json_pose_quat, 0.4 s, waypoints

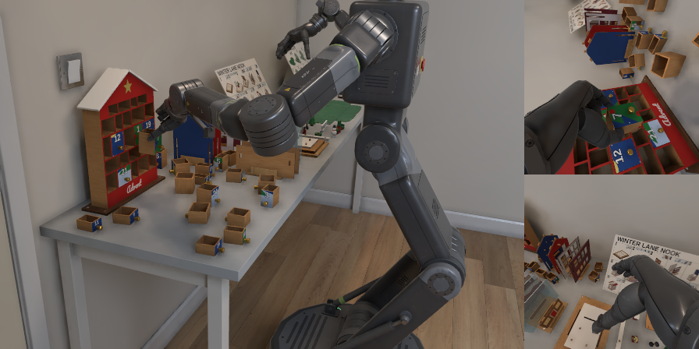R 382 -460 338, 0 50 -87, 100 0 0, 96, tips 15 -12 123, 21 106 124, 4 106 125, -13 107 122, -28 104 102. L 544 244 194, 75 8 -65, -10 99 0, 25, tips 15 -18 124, 14 -71 125, 7 -45 63, -10 -42 56, -22 -42 51. Base. Camera -179 1388 587, 32 -88 -35, -94 -35 3
{"right": {"position": [0.382, -0.460, 0.338], "rotation": [0.184, -0.682, -0.684, -0.183], "gripper": 0.096, "thumb": [0.015, -0.012, 0.123], "index": [0.021, 0.106, 0.124], "middle": [0.004, 0.106, 0.125], "ring": [-0.013, 0.107, 0.122], "little": [-0.028, 0.104, 0.102]}, "left": {"position": [0.544, 0.244, 0.194], "rotation": [0.415, -0.046, 0.908, 0.023], "gripper": 0.025, "thumb": [0.015, -0.018, 0.124], "index": [0.014, -0.071, 0.125], "middle": [0.007, -0.045, 0.063], "ring": [-0.010, -0.042, 0.056], "little": [-0.022, -0.042, 0.051]}, "base": [0.000, 0.000, 0.000]}

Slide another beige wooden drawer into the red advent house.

{"right": {"position": [0.383, -0.461, 0.337], "rotation": [0.184, -0.682, -0.684, -0.184]}, "left": {"position": [0.571, 0.247, 0.196], "rotation": [0.418, -0.044, 0.907, 0.020], "gripper": 0.010, "thumb": [0.017, -0.043, 0.118], "index": [0.018, -0.047, 0.118], "ring": [-0.010, -0.044, 0.055], "little": [-0.022, -0.042, 0.050]}}
